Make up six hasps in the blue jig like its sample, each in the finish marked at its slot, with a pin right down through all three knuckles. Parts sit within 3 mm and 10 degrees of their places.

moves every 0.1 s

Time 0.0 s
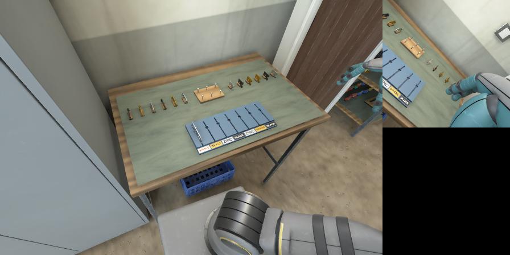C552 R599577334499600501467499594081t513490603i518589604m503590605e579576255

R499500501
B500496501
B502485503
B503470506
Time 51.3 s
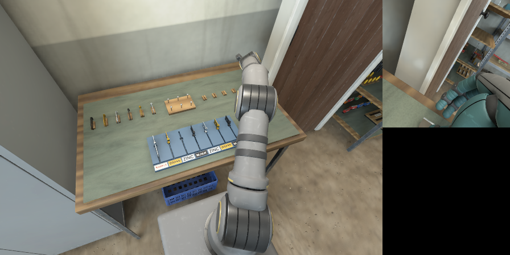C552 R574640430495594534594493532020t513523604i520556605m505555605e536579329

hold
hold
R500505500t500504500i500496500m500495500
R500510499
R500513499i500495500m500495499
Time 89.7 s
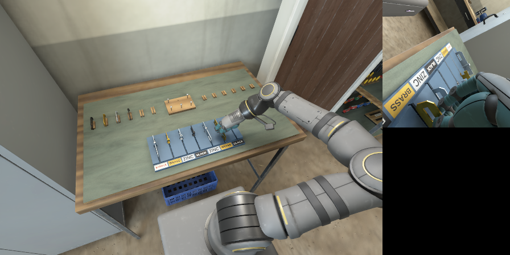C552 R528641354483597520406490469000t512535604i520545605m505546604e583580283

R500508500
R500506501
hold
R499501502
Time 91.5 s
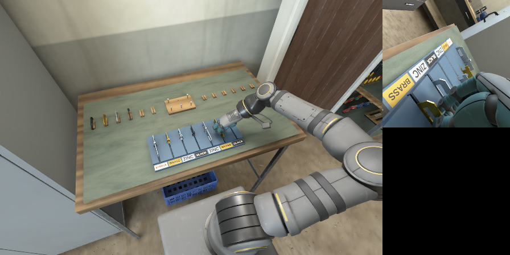C552 R527643357483597520406490469000t512535604i520545605m505546604e583582287

R500498501t500499500i500501500m500501500
R500496501t500498500i500502500m500502500
R500490501t500498500i500503500m500503500
R498483503499501500500t500497500i500503500m500503500
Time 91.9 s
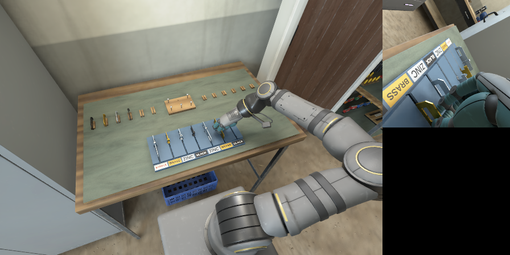C552 R527642358483597520406490469002t512532605i520547605m505547605e583581287

R488480515497505499500t500491500i500509500m500509500
R477482530494511497500t501489500i500509501m500509501e485491528
R466490546492516496500
R460498555491519495500i500504500
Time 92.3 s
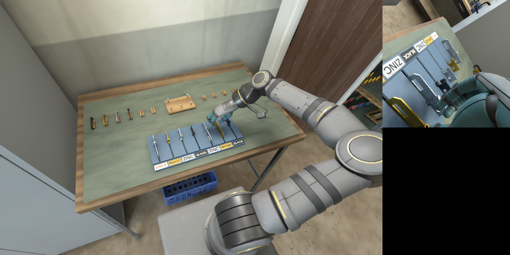C552 R522636365487598516403491478021t512523605i520556606m505556605e579578294

R456503560490521495500
R455505562490522495500
R455506561491522495500
R458506557492521495500
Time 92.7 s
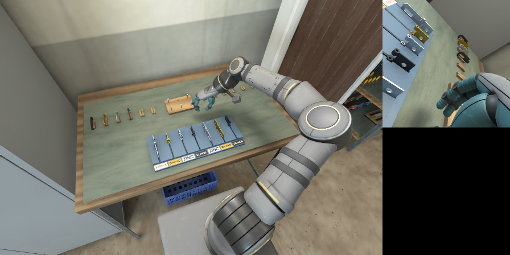C552 R509637384495600506400495502024t513521605i520557605m505557606e566578312

R466505547493517495500
R474504535495513497500
R485502522497508498500
hold
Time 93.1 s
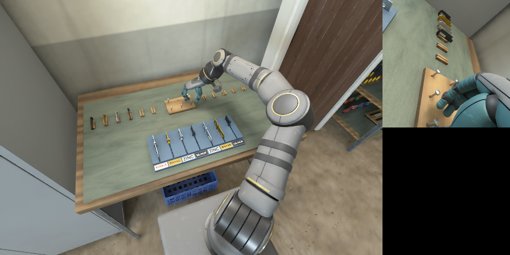C552 R500639396499600500402499518024t513521605i520557605m505557606e555580323

R497500504
hold
hold
hold
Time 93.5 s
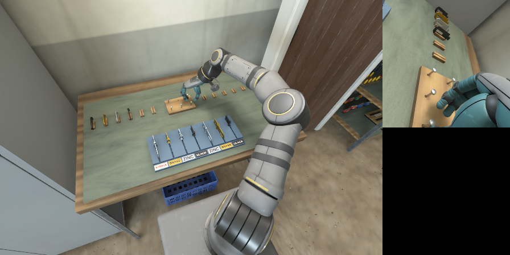C552 R499639397500600500402500519024t513521605i520557605m505557606e554581323

R500504501t500506500i500496500m500494500
R500509501
R500512501t500506500i500496500
R500511500t500505500i500496500m500494500
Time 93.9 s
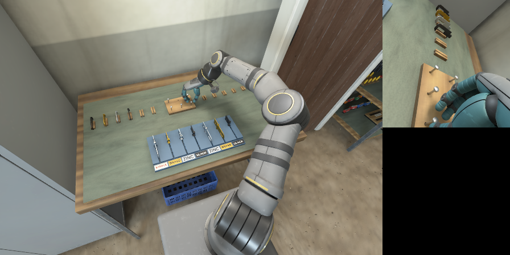C552 R499641397500600500402500519013t513527605i520553605m505552606e554581324

R500508500t500505500i500496500m500494500
Rt500505500i500496500m500494500
Rt500505500i500495500m500494499
Rt500505499i500495500m500495499
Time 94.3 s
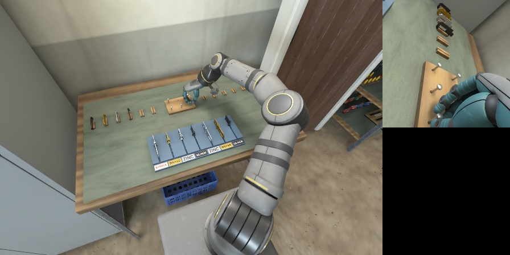C552 R499643397500600500402500519004t513531605i520549605m505545606e554582324

Rt500503500i500497500
Rt500502499i500500499m501500500
hold
R500498500m500502500
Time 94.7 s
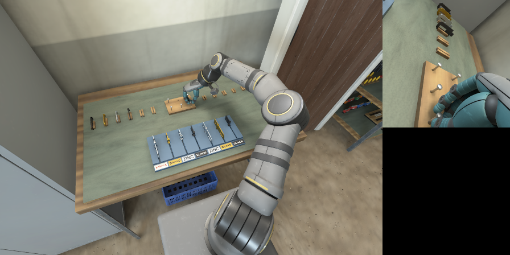C552 R499643397500600500402500519002t513532605i520549605m506544605e554582324

R500491500m500501500
R501481499
R506467493500497500500
R512459485500493500500
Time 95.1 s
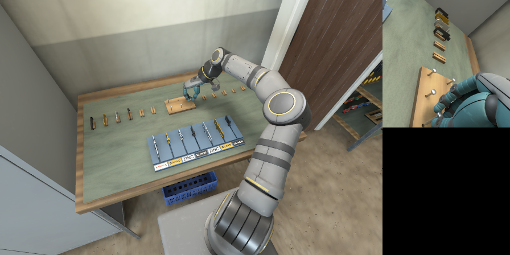C552 R500636396500600500402500518002t513533604i520550605m506544605e554580323

R524465470500487500500
R534478457500481500500e529487471
R541490447500477500500t501501500
R543496443500475500500
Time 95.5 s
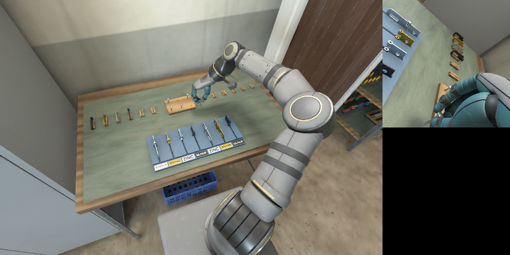C552 R508629385500600500400500501002t513533604i520550605m506544605e561575315

R543498443500475500500
R540499446500476500500
R533500456500480500500
R525500467499485500500
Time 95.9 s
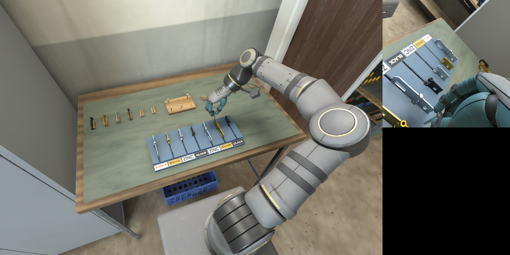C552 R522629367500600501404500474002t513533604i520550605m506544605e569573303

R515500480499491500500
R508500490499495500500
hold
hold
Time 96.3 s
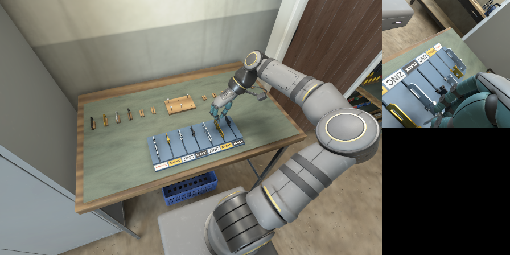C552 R525629363500600501405500468002t513533604i520550605m506544605e571572300

hold
hold
R502505503497500504500
R503510506496500507500
R503512506496500507500
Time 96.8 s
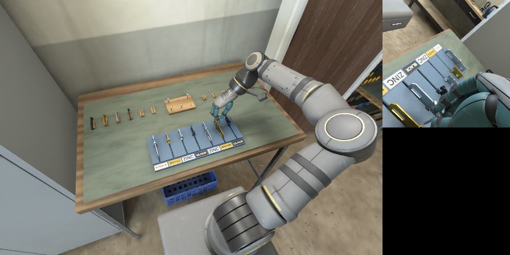C552 R525630364498600499405498468002t513533604i520550605m506544605e572574302

R500510504
R498508502499500502500
R497506501
R498507501
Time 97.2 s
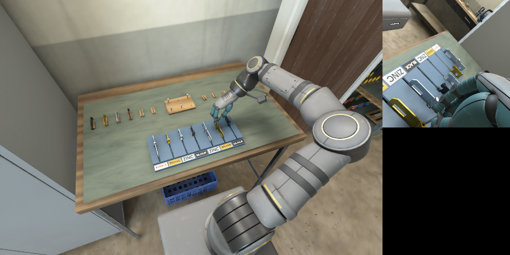C552 R525633365493600497406492468002t513533604i520550605m506544605e573577303

R500508500
R501510500
R501512500
R500514500
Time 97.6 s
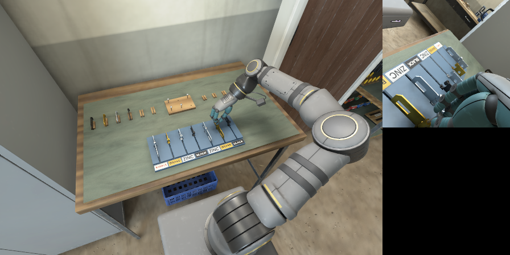C552 R525636365493600497406492468002t513533604i520550605m506544605e573578304

R499514500
R499510500
hold
Ri499498500
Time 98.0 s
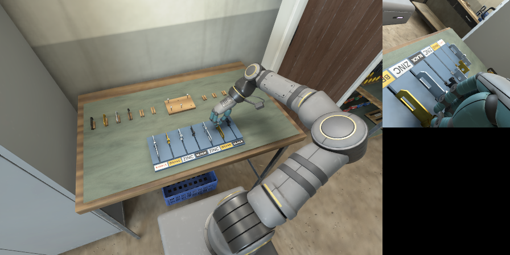C552 R525640365493600497406492468002t513533604i520549605m506544605e574579304

Ri500499500
hold
hold
hold
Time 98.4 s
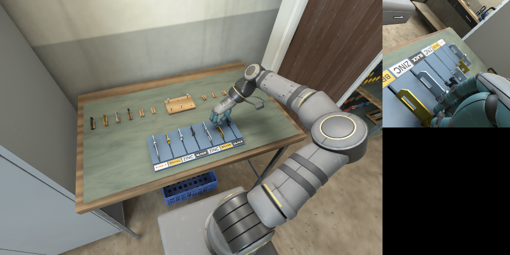C552 R525640365493600497406492468001t513533604i520548605m506544605e574579304

hold
R500500501t500501500
R500499501t500499500i500501500m500501500
R500497501t500498500i500502500m500502500
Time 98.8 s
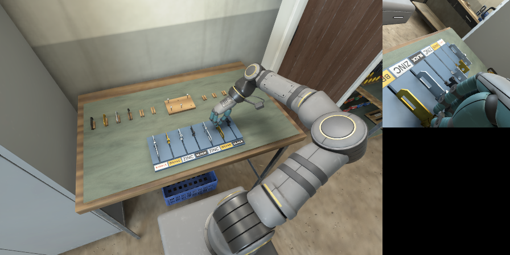C552 R525640365493600497406492468002t513532605i520549605m506545605e574579304

R497492501t500497500i500503500m500503500
R491487502501500500500t500496500i500504500m500504500
R476487504502500501500t500492500i500508500m500509500
R459491508504500502500i500505500e491498510
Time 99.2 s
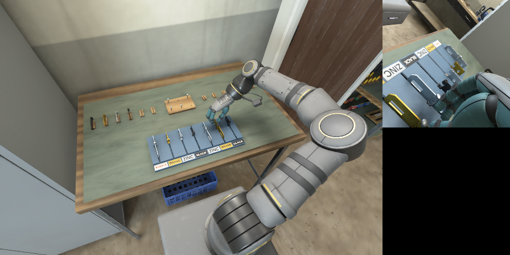C552 R522637365493600498406492468010t513528605i520553605m506549605e573578305

R445497510505500502500e487500517
R436501512506501502500m500503500e483501521
R432502512507501502500
R430503513507501502500t499499500
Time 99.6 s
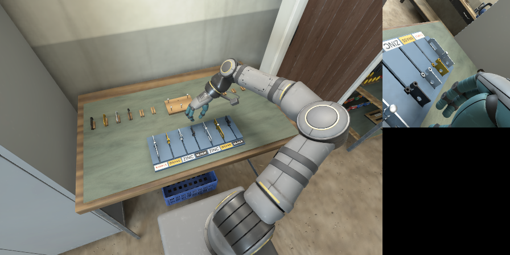C552 R504637369491600503406492468020t513523604i520556605m506555605e568578311

R430503513507501503500
R430504513507501503500
R431504513507501503500
R430503513507501502500
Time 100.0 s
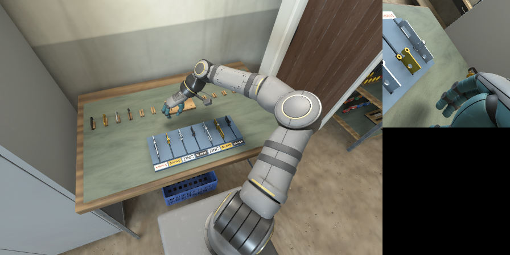C552 R479638374488599511406492468020t512523604i520556605m506556605e558579319

R430503513507500502500
R430503513507500502500
R430504513508500503500
R431504513508501503500
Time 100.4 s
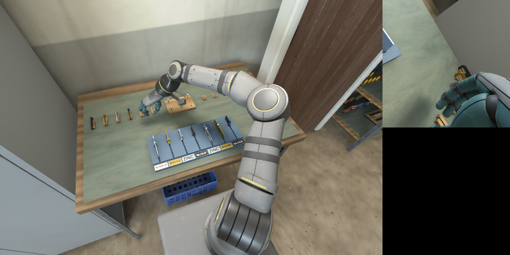C552 R456639379486597519406493467020t512523604i520556605m506556605e544580327

R433504512507501503500
R438503512507501502500
R450503509
R463502507504501501500
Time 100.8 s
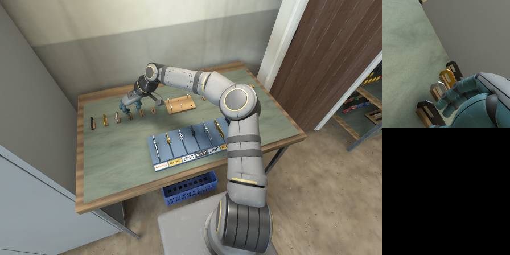C552 R437640382484596525406493468020t512523604i520556605m506556605e529584332

R478501505
R489500503502500501500
hold
hold
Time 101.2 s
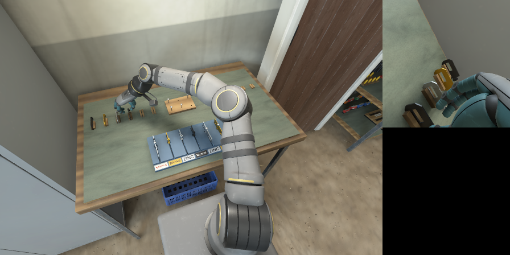C552 R433640383484595527406493467020t512523604i520556605m506556605e525585333

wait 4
R502499499
hold
hold
hold
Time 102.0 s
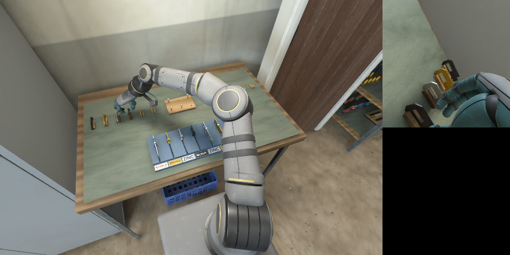C552 R434640383484595527406493467020t512523604i520556605m506556605e525585332

hold
R500505500t500505500i500497500m500496500
R500509500
R500512500t500505500i500497500m500496500
R500511500t500505500i500496500m500495500
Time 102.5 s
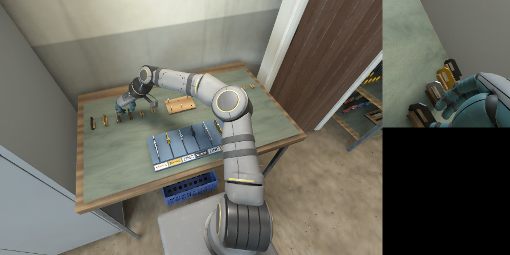C552 R433642383484595527406493467013t513527605i520553605m506552605e525586333

R501508500t500505500
Ri500496500m500495500
Rt500505500i500496500m500495500
Rt500505500i500496500m500495500
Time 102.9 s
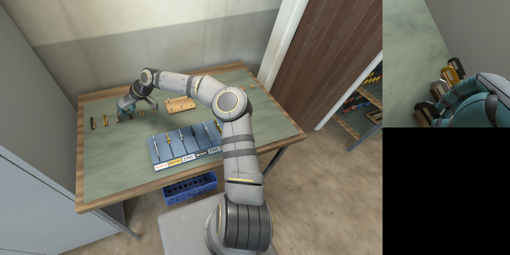C552 R434644383484595527406493467004t513532605i520549605m506547605e525587333

Rt500505500i500496500m500495500
R500498500t500500499i500496501m499500500
R500491500t500500499i500496500m500500499
R502482499t500504499i499499500m500497499
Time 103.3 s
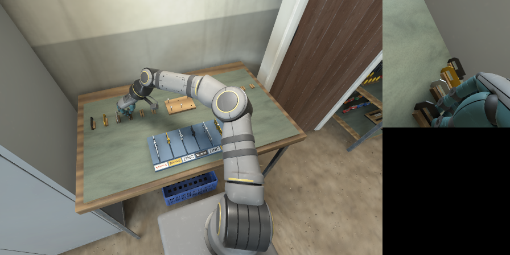C552 R434644383484595527406493467000t513533605i521546606m505546606e525586333

R512471494t501509498i499499498m500495498
R525465488t501514496i499498498m499493498e527477489
R541472479t501514495i499496498m499493497e544474483
R554483472t501512496i499495498
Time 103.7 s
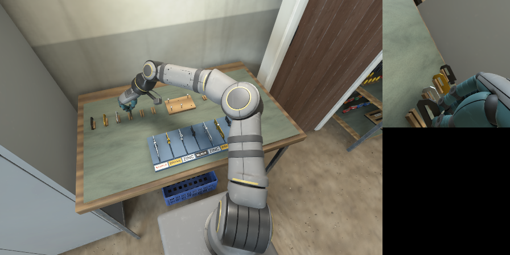C552 R440634380483595527406493468000t513535605i520546605m505545606e532580330

R563493468
R567497465m499493496
R568499465
R568500464
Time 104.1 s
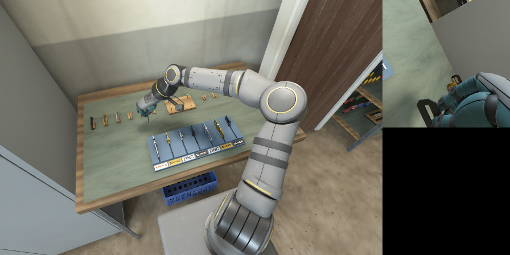C552 R457633371483595528406493468000t513535605i520546605m505544606e551573320

R568500465
R568500464
R568499465
R567500465
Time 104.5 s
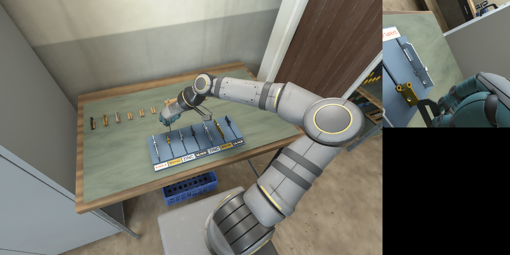C552 R481633358484595527406493468000t513535605i520546605m505544606e568571304

R565501466
R560503469
R546509476
R530514484
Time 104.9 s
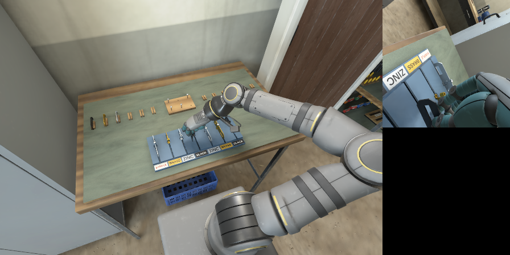C552 R499633349484595527406493468000t513535605i520546605m505544606e579574286

R515513492
hold
hold
hold
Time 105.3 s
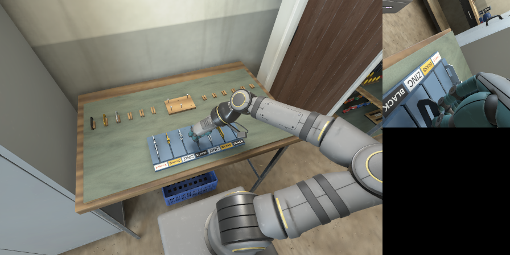C552 R504637346484595527406493467000t513535605i520546605m505544606e581576283

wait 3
R500500501
hold
hold
R500502501503494499500
R500504501506489498500
R500506501
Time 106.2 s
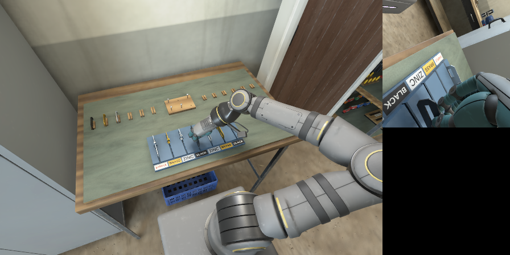C552 R504637346483594528407495463000t513535605i520546605m505544606e581576284

R500506501t500512496i499496499m500492496
R500507501501497499500
R500508501
R500509501
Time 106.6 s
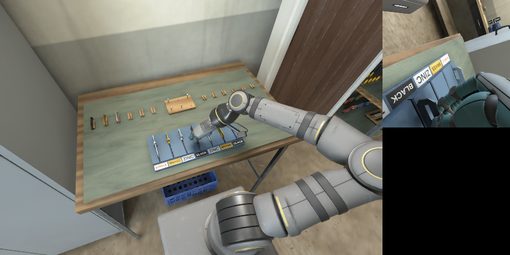C552 R504640347483594530409497458000t513535605i520546605m507544606e581577286

R500509500500500500500
R499508500
R499506500
hold
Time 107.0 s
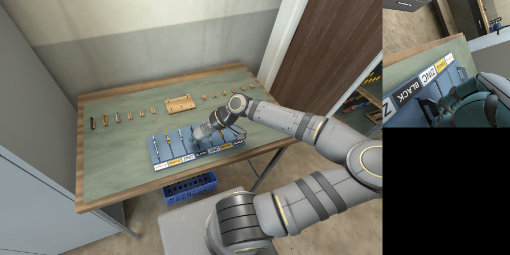C552 R504642346483594530410497458000t513535605i520546605m507544606e581578286

R500502502
R499502503
R499501504
R498501506
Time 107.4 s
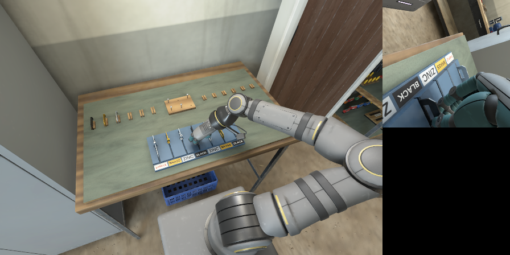C552 R504643347483594530410497457000t513535605i520546605m507544605e581578287

R498501507
R497501508
R497501508
R498501507i499497499m498491495
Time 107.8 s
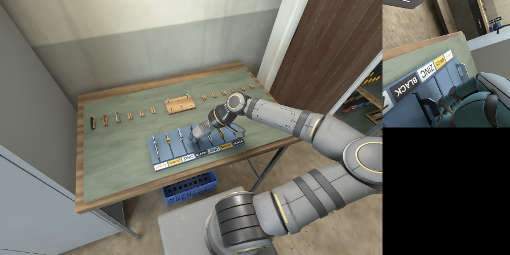C552 R504642348483594530410497457000t513535605i520546605m507544605e580578289

hold
R499501503
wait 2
Rt500506498i500499500m498495498
R499500502t500501500i501500500m500499500
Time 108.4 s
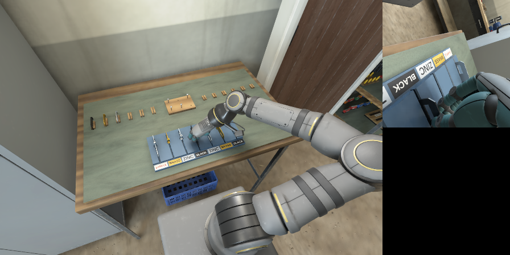C552 R503642350483594530410497458000t513534605i520546606m507544605e580578290

R499499502t500499500i500501500m500501500
R499497502t500498500i500502500m501502500
R500490501i500503500m500502500
R499483503499501500500t500498500i500503500m500503500
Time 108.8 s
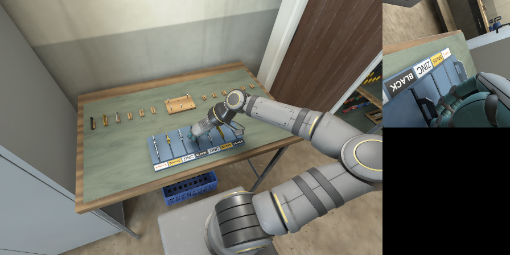C552 R503641350483594530409497458003t513532605i521548606m508546606e580578289

R495480515497506499500t499492499i500508500m501508499
R489483530493512499500t499488499i499511500m500512499
R484490543491517498500t500490499i499508500m499510500
R481497550489520498500
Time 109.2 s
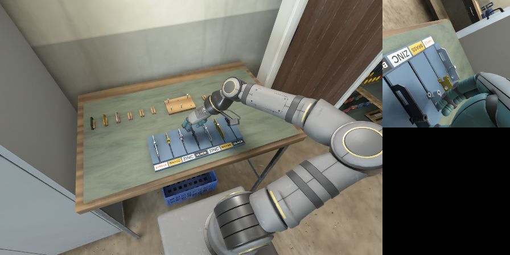C552 R500636359488596525405496470023t513522604i520558606m508557605e576575295

R481502554488521497500t500498500m498502500
R480504555488522497500
R480504556488522497500
R480505556489522497500m499500500
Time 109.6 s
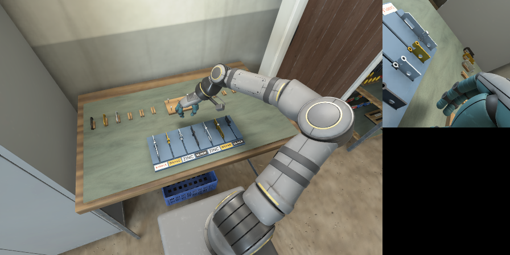C552 R494637376495599513400496493025t513521605i520558606m506558605e566573309

R481505554489521497500
R482505551490520497500
R486504541491517498500
R489503531494513498500
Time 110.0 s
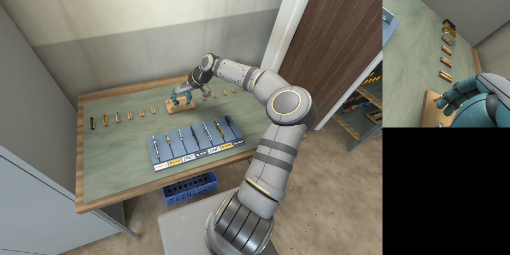C552 R489638391499600502401499514025t513521605i520558606m505558605e554576321

R494502519
R497501510499504499500
hold
hold
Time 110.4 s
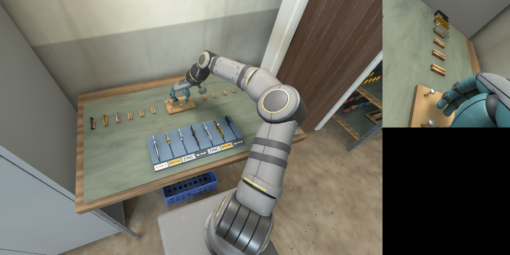C552 R488639394500600500402500519025t513521605i520558606m505558605e550578324

hold
hold
R500504499t500504500i500495500m500497500
R501508499t500505500i500494500m500495500
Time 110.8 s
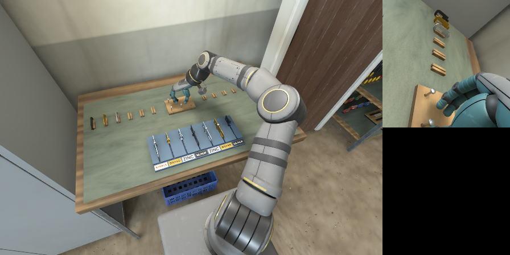C552 R488639394501600500402500519024t513521605i520557606m505558605e550578324

R501511499t500505500i500494500
R501510500t500505500i500494500m500495500
R500507500t500505500i500494500m500495500
R500504500t500505500i500494500m500495500
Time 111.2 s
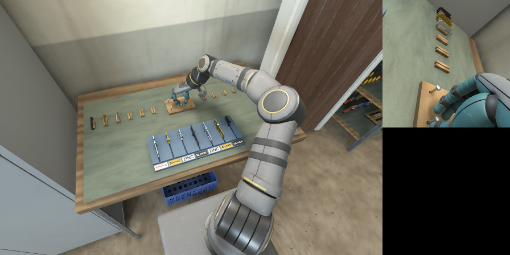C552 R488642394500600500402500519009t513528605i520549606m505551605e550579324

Rt500505500i500493500m500495500
Rt500505500i500494499m500495500
Rt500505500i500495499m500495500
Rt500502499m500499499
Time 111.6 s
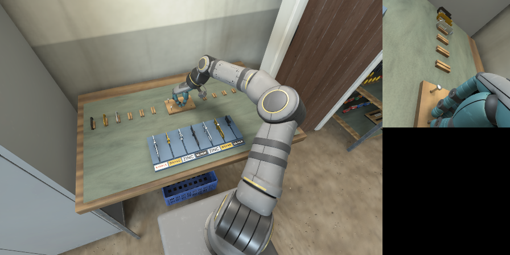C552 R488643394500600500402500519002t513531605i520544606m505547606e550579324

hold
R500499500
R500491500i500499500
R501481499
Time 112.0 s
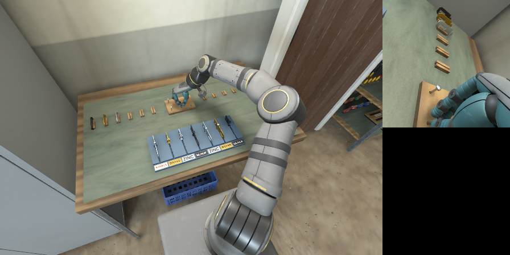C552 R488642394501600500402500519002t513531604i521544606m505547605e550579324

R503467492500497500500
R507459482499493500500
R512465465499486500500e518484479
R517477451499480501500
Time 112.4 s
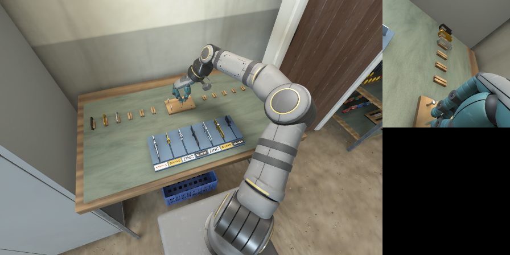C552 R490632389501600500401501513002t513531604i521543606m505547605e552574320

R520489440500476501500
R522496436500475501500
R521498436500475500500
R520500439499476500500
